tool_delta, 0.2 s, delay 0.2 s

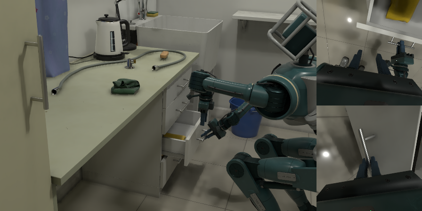R 298 980 1965, -70 67 25, -63 -74 23, 12. L 261 801 1785, -1 100 0, 33 0 94, 42. Base. Camera 1299, 1 37 93, 100 -3 0

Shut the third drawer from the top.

R500559567500500500489 L500500501500500500500
